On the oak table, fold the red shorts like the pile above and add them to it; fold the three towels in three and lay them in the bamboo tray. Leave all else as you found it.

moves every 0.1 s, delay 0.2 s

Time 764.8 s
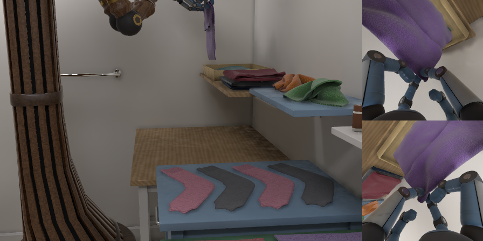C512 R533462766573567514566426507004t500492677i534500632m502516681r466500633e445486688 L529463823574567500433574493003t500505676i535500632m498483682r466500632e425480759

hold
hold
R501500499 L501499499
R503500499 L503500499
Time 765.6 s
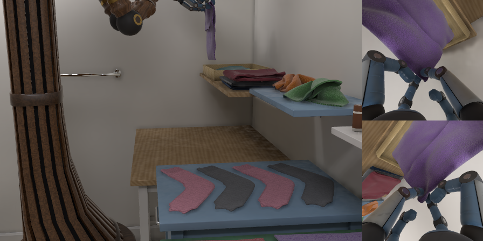C512 R536463766573567514566426507004t500492677i534500632m502516681r466500633e446485688 L532464823574567500433574493003t500505676i535500632m498483682r466500632e427479759

R512505501 L511505500
R511505500 L511505500
R511507500 L511507500
R511508500 L511509500
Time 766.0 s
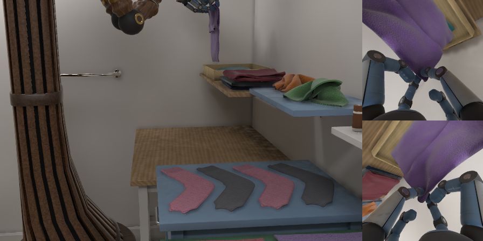C512 R542466767573567514567426507004t500492677i534500632m502516681r466500633e448484688 L538466823574567500433574493003t500505676i535500632m498483682r466500632e429478759

R511510500 L512510500
R512512501 L512512500e505496499
R512513500 L512512500
R512512500 L511512500
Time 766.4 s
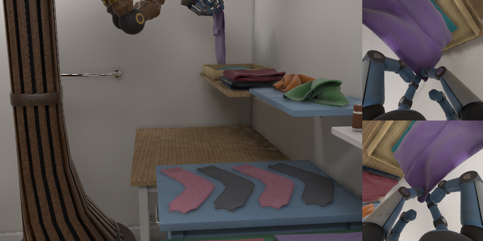C512 R547470767573567514567426507004t500492677i534500632m502516681r466500633e448484687 L543471824574567500433574494003t500505676i535500632m498483682r466500632e429478759

R511511500 L511511501
R511509501 L511509501
R511508501 L511508500
R511508500 L511508500
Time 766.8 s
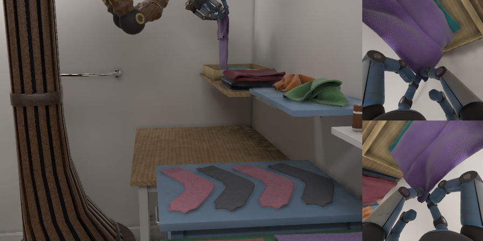C512 R553476768573567514567426507004t500492677i534500632m502516681r466500633e449484687 L549477824574567500433574493003t500505676i535500632m498483682r466500632e431477759

R511508500 L511509500
R511509500 L511509500
R511509500 L511509500
R511510500 L510509501
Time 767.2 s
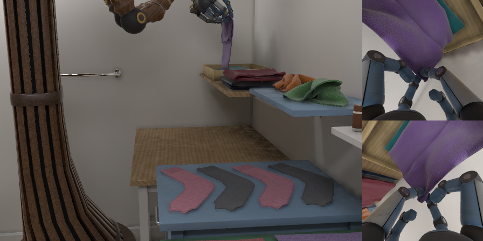C512 R559480768573567514567426507004t500492677i534500632m502516681r466500633e450483687 L555481825574567500433574494003t500505676i535500632m498483682r466500632e432476760

R510510501 L510510500
R510510501 L510510500e508494500
R510510500 L510510500
R510511500 L510510500
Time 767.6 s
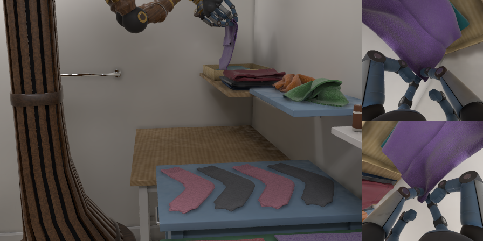C512 R564485769573567514567426507004t500492677i534500632m502516681r466500633e452483687 L560486825574567500433574494003t500505676i535500632m498483682r466500632e434475760

R511511500 L510510500
R511510500 L511510501
R511510500 L511511501
R511512500e509495499 L511512500
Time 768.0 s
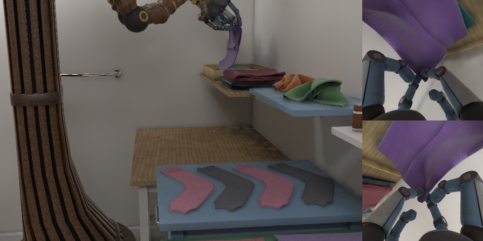C512 R570490769573567514567426507004t500492677i534500632m502516681r466500633e453482687 L565491825574567500433574494003t500505676i535500632m498483682r466500632e436473761

R511512500501500499500 L511512500500500499500
R511512501 L511512501
R511512501500500499500 L511512501
R511512501 L511511500500500499500
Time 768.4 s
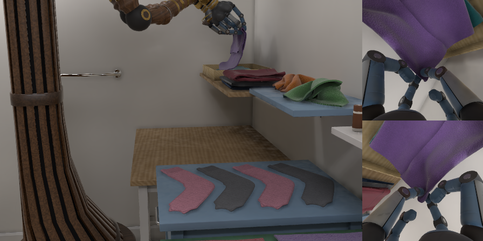C512 R575496770573566514566425506004t500492677i534500632m502516681r466500633e455481687 L571497826575567499434574493003t500505676i535500632m498483682r466500632e438472763

R511512501500500499500 L510511500
R510511500 L510512501501500499500
R510511500501500499500 L510512500501500498500
R510512500 L509512500e509493504
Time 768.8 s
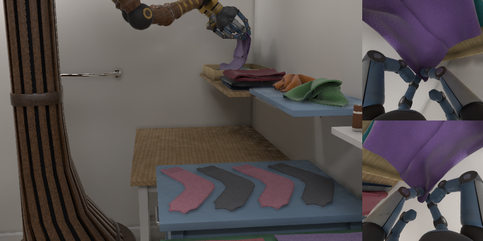C512 R581501771574566514565425507004t500492677i534500632m502516681r466500633e457479688 L577502827575566499434575494003t500505676i535500632m498483682r466500632e441470765

R509511500500500498500 L509511501
R509510501 L510510501500500499500
R508510501 L508509500
R507508500 L506508500
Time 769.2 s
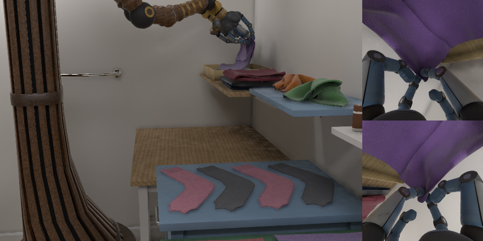C512 R586507771575564514564424506004t500492677i534500632m502516681r466500633e459478688 L582508827576565499435576494003t500505676i535500632m498483682r466500632e443468767

R505507500 L505507500500499499500
R504505500 L504505500
R502503499 L502503499
R501501499 L501502499
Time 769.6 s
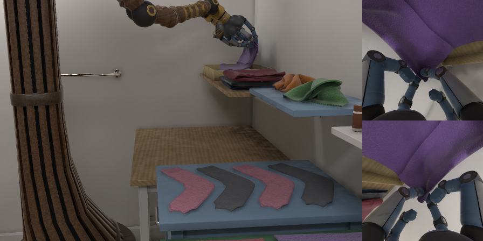C512 R590511771575564514564423506004t500492677i534500632m502516681r466500633e461476689 L586512827577564500436576494003t500505676i535500632m498483682r466500632e445467768

hold
hold
hold
R499499499
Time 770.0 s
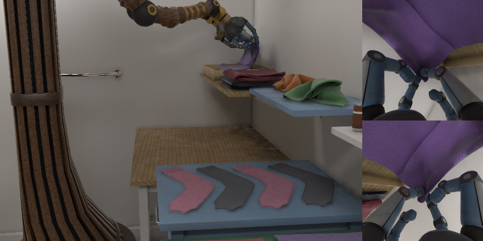C512 R591512771575564514564423506004t500492677i534500632m502516681r466500633e461476689 L586513827577564500436577493003t500505676i535500632m498483682r466500632e445467768

hold
R499497499 L499497499
R499494499 L499494499
R500491499 L499491499
R500489500 L500489500
R500487500 L500487499
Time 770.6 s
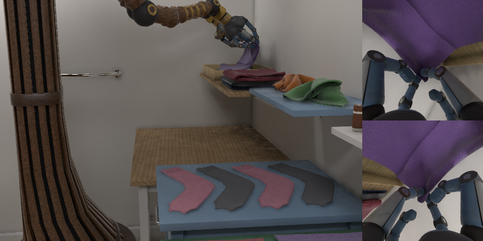C512 R591511771575564514564423506004t500492677i534500632m502516681r466500633e461476689 L587512827577564500436577493003t500505676i535500632m498483682r466500632e445467768

R500486500 L500486499
R500485499 L500485499
R500485499 L500485500
R500486499 L500486500
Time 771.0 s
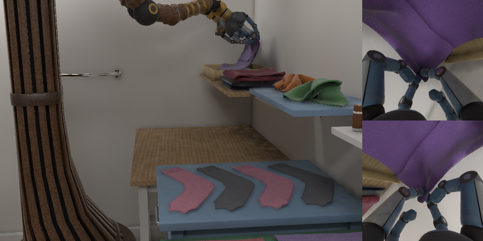C512 R591505772575564514564423506004t500492677i534500632m502516681r466500633e463475690 L587506827577564500436577493003t500505676i535500632m498483682r466500632e446465768

R500488500 L500488500
R500491500 L500491499e508492500
R499494499 L499494499
R499496499 L499496499
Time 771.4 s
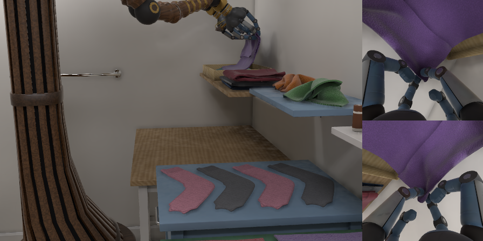C512 R592500772575564514564423506004t500492677i534500632m502516681r466500633e464474690 L588501828577564500436577493003t500505676i535500632m498483682r466500632e448464767

hold
hold
hold
hold
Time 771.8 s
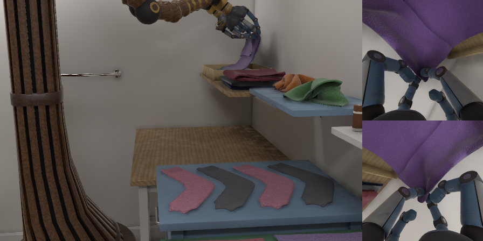C512 R592499772575564514564423506004t500492677i534500632m502516681r466500633e464474690 L588500827577564500436577493003t500505676i535500632m498483682r466500632e448464767

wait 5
R499501499 L499500499
R499503499 L499503499
R499507499 L498506500
R498509500 L498509500
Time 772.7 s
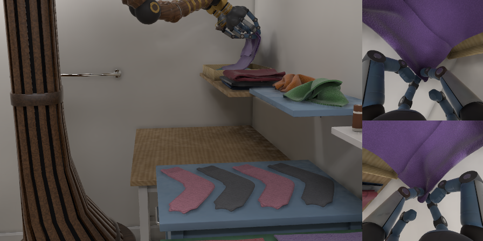C512 R592500772575564514564423506004t500492677i534500632m502516681r466500633e464474690 L588501827577564500436577493003t500505676i535500632m498483682r466500632e448464767

R498511500 L499512499
R499513499 L499513499
R500514499 L499514499
R499514499 L499514499
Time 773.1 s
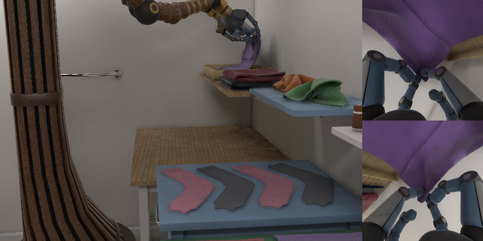C512 R592505772575564514564423506004t500492677i534500632m502516681r466500633e463475690 L588506827577564500436577493003t500505676i535500632m498483682r466500632e447465768

R499513499 L499512500
R499511499 L498510500
R498507499 L498508499
R498504499 L498504499
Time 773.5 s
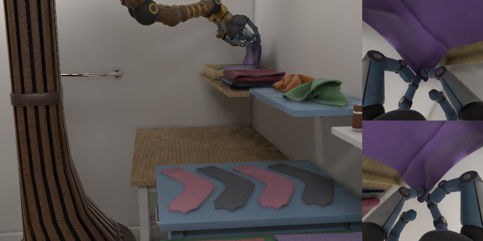C512 R593510772575564514564423506004t500492677i534500632m502516681r466500633e462475690 L589511828577564500436577493003t500505676i535500632m498483682r466500632e447465769

L499501499
R499500499
hold
hold
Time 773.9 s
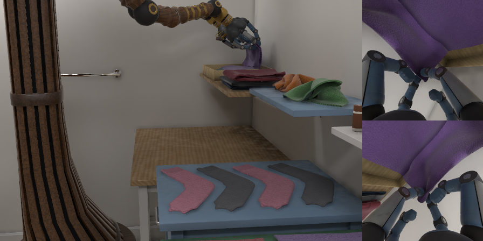C512 R593513772576564514564423506004t500492677i534500632m502516681r466500633e462475690 L589514828577564500436577493003t500505676i535500632m498483682r466500632e446466770

hold
hold
R498498500
hold
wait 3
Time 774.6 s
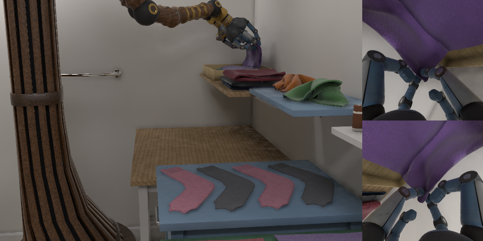C512 R593513772575564514564423506004t500492677i534500632m502516681r466500633e462475690 L589514827577564500436577493003t500505676i535500632m498483682r466500632e446466770

R497499499 L496499499
R494499499500500501500 L494500499500500501500
R491500498500500502500 L491500499500500502500
R489501498500500502500 L489500499500500503500
R488502498500500502500 L488501498500500503500
R488502498500500503500 L487502498500500503500e501499498
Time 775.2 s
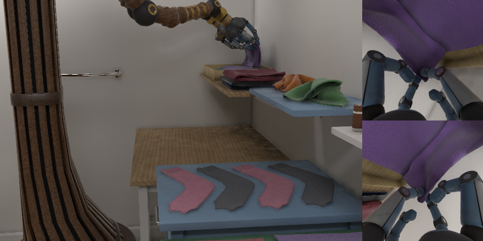C512 R590514771574566514566425506004t500492677i534500632m502516681r466500633e461476690 L586515827575566500434575493003t500505676i535500632m498483682r466500632e445467769

R487503498500500503500 L487503499500500503500
R487503498500500503500 L487503498
R486504498499500503500 L486503498500500503500
R486503499499500503500e501500498 L485504498499501503500
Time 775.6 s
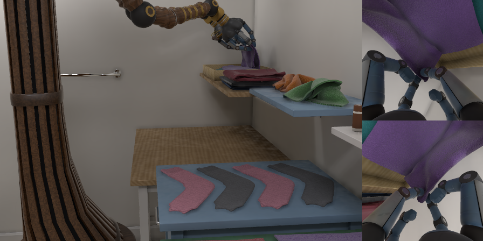C512 R585515771571569514569427506004t500492677i534500632m502516681r466500633e458478689 L581516827572569500431572493003t500505676i535500632m498483682r466500632e442469767

R486504499500500503500 L486504498499500503500
R486505497500500503500 L486505498500500504500
R486506498500500504500 L487505498500500504500
R487505498500500504500 L486506498499500503500
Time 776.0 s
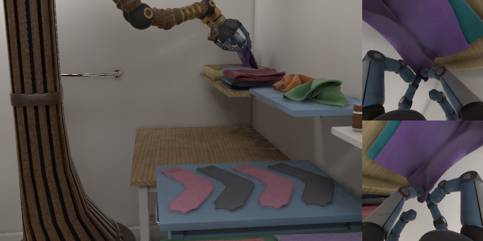C512 R580517771569571513571430507004t500492677i534500632m502516681r466500633e457479688 L576518826570572499428570493003t500506676i535500632m498483682r466500632e440471766

R487506498499500504500 L487506498500500503500
R487507499499500504500 L487507499500500504500
R488507499500500504500 L488507498499500504500
R489507498500500504500 L489507498499500504500
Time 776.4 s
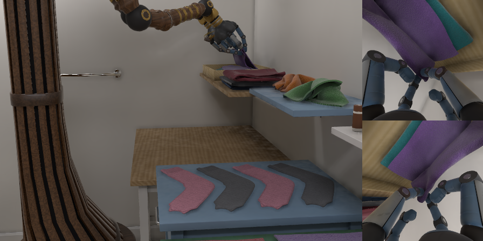C512 R574520770564575513575434507004t500492678i534500632m502516681r466500633e455481687 L570521826566575499425566493003t500506676i535500632m498483682r466500632e438473766

R490508498499500504500 L489507498500501504500
R490508498499500504500 L490507498500501504500e505496500
R491507498500500504500 L491508498500500504500
R491507499500500504500 L492507498500500504500
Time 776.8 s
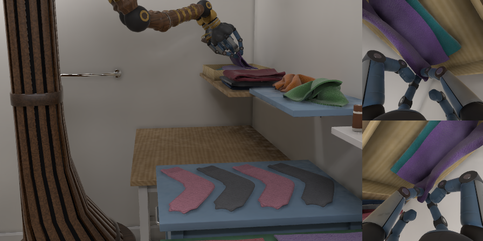C512 R569525770559580513579440508004t500492678i534500632m502516681r466500633e453482687 L565525825561579498421561493003t500506676i535500632m498483682r466500632e436474766

R492507498500500504500 L491507499499500504500
R493506498499500504500 L492507499499500504500
R494506499499500504500 L493507499500500504500
R494506500500500504500 L494506499500500504500
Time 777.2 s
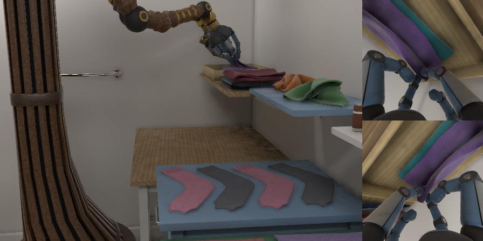C512 R566528769554583512583444508004t500492678i534500632m502515681r466500633e453482687 L561529825556583497417556492003t500506676i535500632m498483682r466500632e436474766

R494507499500500504500 L494505499500500504500
R494506498500500503500 L494505499500500504500
R495504499500500502500 L495504499499500503500
R496502499500500502500 L497502499500500502500
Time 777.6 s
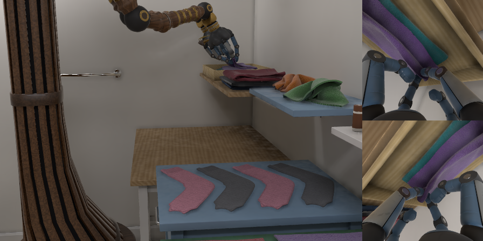C512 R563532769550586512586449508004t500492678i534500632m502515681r466500633e453482688 L559532825551586497414551492003t500506676i535500632m498483682r466500632e437474766

L498500499
hold
hold
Lt500512503m502493501
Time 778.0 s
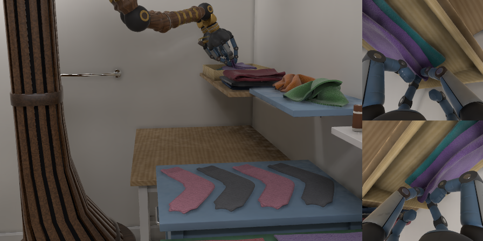C512 R562533769548587512587451508004t500492678i534500632m502515681r466500633e453481688 L558534825549587497413548492003t500506676i535500632m498483682r466500632e437473767

hold
Lt500512503
Lt500512502m500493500
Lt500512501m500493500
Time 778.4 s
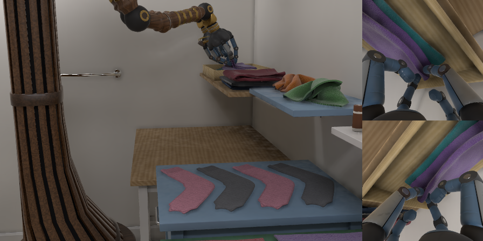C512 R562533769548587512587451508004t500492678i534500632m502515681r466500633e453481688 L558534825549587497413548492021t500518679i535500632m500478682r466500632e437473767

Lt500507500m500493500
Lt500501498m500495499
Lt500496497m500498499
Lm500501498
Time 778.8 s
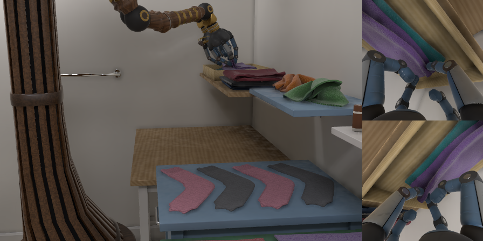C512 R562533769548587512587451508004t500492678i534500632m502515681r466500633e453481688 L558534825549587497413548492037t500528680i535500632m500471682r466500632e437473767

Lm500503498
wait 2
Rt500488503m498507501
hold
Rt500488502
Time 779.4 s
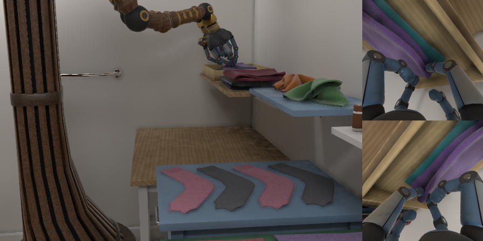C512 R562533769548587512587451508005t500491678i534500632m502515681r466500633e453481688 L558534825549587497413548492032t500524677i535500632m500473679r466500632e437473767

Rt500488502m499507500
Rt500489501m500507500
Rt500494500m500507500
Rt500499498m500506500
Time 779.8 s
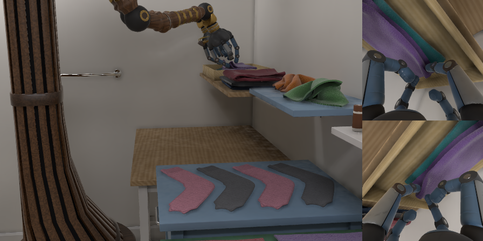C512 R562533769548587512587451508029t500475681i534500632m500523681r466500633e453481688 L558534825549587497413548492032t500524677i535500632m500473679r466500632e437473767

Rt500503497m500503499
Rt500504497m500500498
Rt500504497m500498498
hold
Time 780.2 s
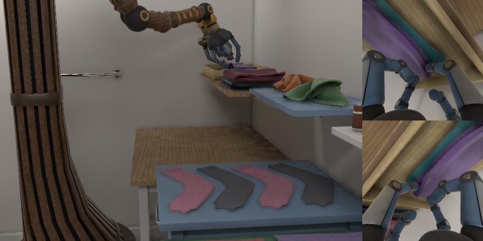C512 R562533769548587512587451508037t500473679i534500632m500529681r466500633e453481688 L558534825549587497413548492032t500524677i535500632m500473679r466500632e437473767

hold
hold
R497499499500500501500 L496499499499500501500
R494498499499500503500 L494498499499500503500
R491497499499500505500 L491497499500500505500
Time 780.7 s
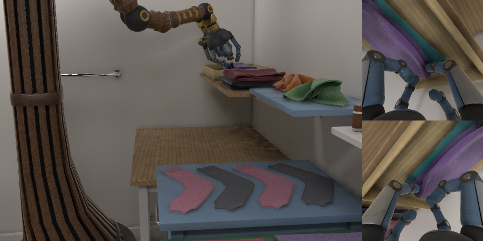C512 R562533769548587512587451508032t500476677i534500632m500527679r466500633e453481688 L558534825549587497413548492032t500524677i535500632m500473679r466500632e437473767

R489496499500500506500 L489496499500500506500
R488496498500500505500t500499500 L487496498499500505500
R488496498499500504500 L488495498499500504500
R488493498499500503500 L488493498500500503500
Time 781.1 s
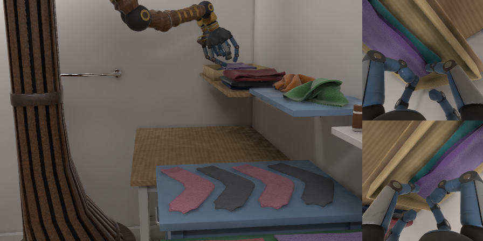C512 R559532769541590511590458509032t500476677i534500632m500527679r466500633e454481688 L554533825542590497410542492032t500524677i535500632m500473679r466500632e438473767

R489489498500500502500 L489489498500500502500
R490484498 L490484498500500502500
R490480498500500501500 L490480498
R490478498 L490478498e505496496
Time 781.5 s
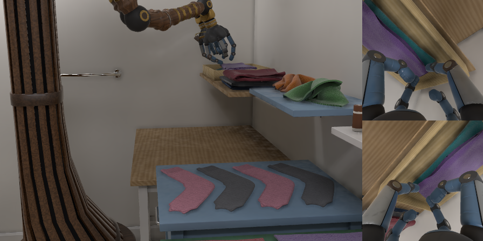C512 R554529768538592511592461509033t500475676i534500632m500527679r466500633e453482688 L550530824539592496408539492032t500524677i535500632m500473679r466500632e437474766

R490478499 L489478499
R488477499 L488476498
R486475499 L487476498
R485474498500500499500 L485474498500500499500
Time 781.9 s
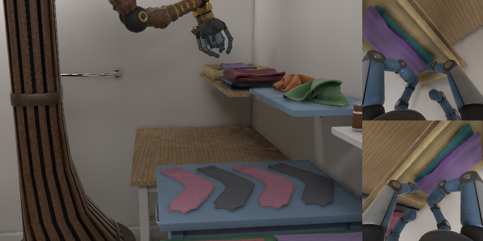C512 R550519768537592511592462509033t500475676i534500632m500527679r466500633e452482688 L545520824538592496408538492032t500524677i535500632m500473679r466500632e436474763

R485473498500500498500 L484473498500500498500
R485474498499500498500 L485474498500500498500
R486477498499501498500 L486476498500500498500e501498496
R490483498500501498500 L490482499
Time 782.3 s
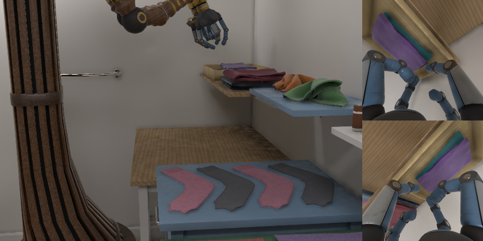C512 R543508767539591511591460509033t500475676i534500632m500527679r466500633e450483687 L539509823541591497409540492032t500524677i535500632m500473679r466500632e433476762

R493488499 L494489499500500499500
L496495499
R499498499
R499499499
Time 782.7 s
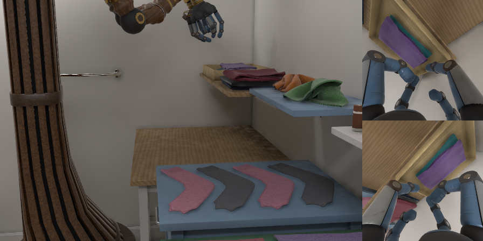C512 R540501767542590511590458508033t500475676i534500632m500527679r466500633e449484688 L536502823543590497410542492032t500524677i535500632m500473679r466500632e432476760

hold
R497499499
R493498495500500499500 L496498498500500499500
R487497491499500498500 L494498496
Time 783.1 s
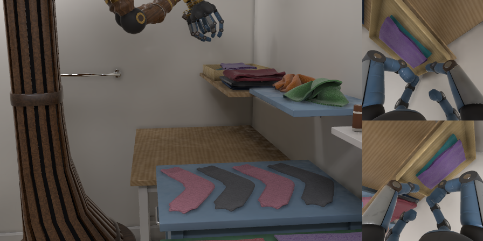C512 R540501767541590511590458508033t500475676i534500632m500527679r466500633e449484688 L536502823542591497410542492032t500524677i535500632m500473679r466500632e432476760

R479497484499500498500 L489499494501500499500
R472497477499501498500 L485499492
R467497472499501498500 L481499489501500499500
R466497470499501498500 L478499487501499499500
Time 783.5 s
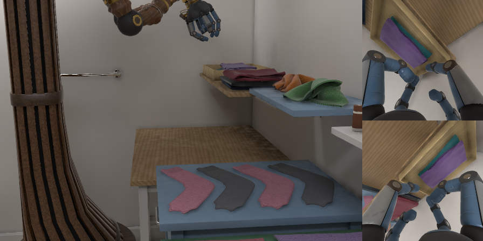C512 R535500763543590510589456509033t500475676i534500632m500527679r466500633e444486685 L533502822543590497410543492032t500524677i535500632m500473679r466500632e429478760

R468497468499501498500 L475500485501499499500
R472498468 L474500485501500499500e473513497
R477500467498501499500 L473500484e472513499
R481501464 L472500484500500499500e468514504
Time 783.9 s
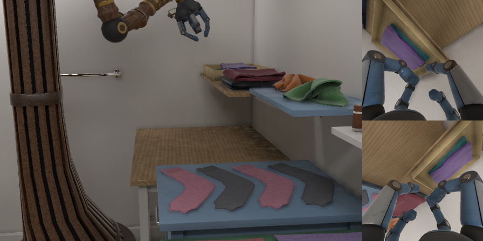C512 R519499748547588509588453508033t500475676i534500632m500527679r466500633e425494676 L523501816545589500411545492032t500524677i535500632m500473679r466500632e415486758

R483502459 L471501484e465515508
R484502454498501499500 L471500483500500499500
R484502451 L472500483501500499500
R484503450 L472500485
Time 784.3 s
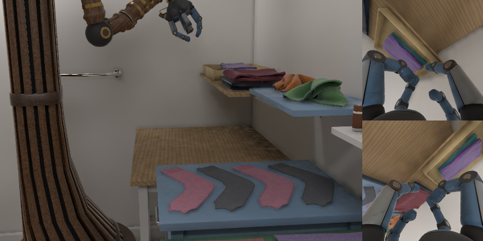C512 R512499734547588508587452508033t500475676i534500632m500527679r466500633e414497672 L512502810547588501412547492032t500524677i535500632m500473679r466500632e402491761

R486503452499500499500 L474500486500500500500
R488503455 L477501488500500500500
R490503460498501499500 L481501490500500499500
R492502466 L485501491500500499500
